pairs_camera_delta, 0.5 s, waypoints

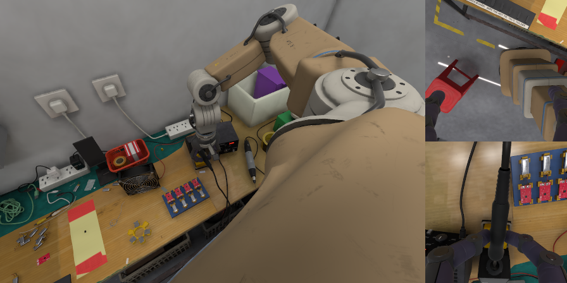R -26 60 702, -4 57 82, -94 27 -23, 12, tips 0 -13 145, 0 16 145. L -379 346 165, 0 64 77, 57 -63 53, 126, tips 0 75 146, 0 -74 147. Base. Head -55 50. Camera 688, 0 -64 -77

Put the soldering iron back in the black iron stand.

R: position x=-16 y=-20 z=+43 rotation rx=+0.2 ry=-0.4 rz=+0.3 grip=-12 thumb thumb_x=+0 thumb_y=+30 thumb_z=-18 index index_x=+0 index_y=-45 index_z=-31 | L: position x=+0 y=+0 z=+0 | base forward=+0 left=+0 turn_left=+0.0
